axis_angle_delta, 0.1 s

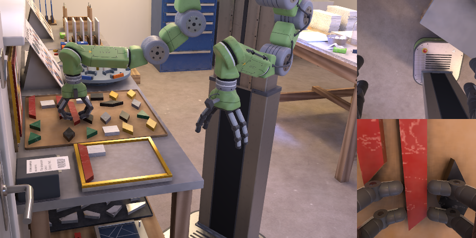R 405 -421 13, 0 0 -100, -87 49 0, 26, tips 19 -22 130, 18 20 130, -18 20 130, -18 -20 131. L 330 205 137, 0 0 -100, 0 -100 0, 126, tips 18 74 147, 18 -74 147, -18 -74 147, -18 74 147. Base. Camera 1304 841 682, -71 -59 -40, -65 76 5

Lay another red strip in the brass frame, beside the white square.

right position: 0.0 0.0 0.0; gripper: 2.9; thumb: 0.0 -0.1 0.1; index: 0.0 0.3 0.0; middle: 0.0 0.2 0.0; ring: 0.0 -0.2 0.0
left position: 0.0 0.0 0.0; rotation: -0.86 0.51 -0.02 0.1
base: 0.0 0.0 0.0
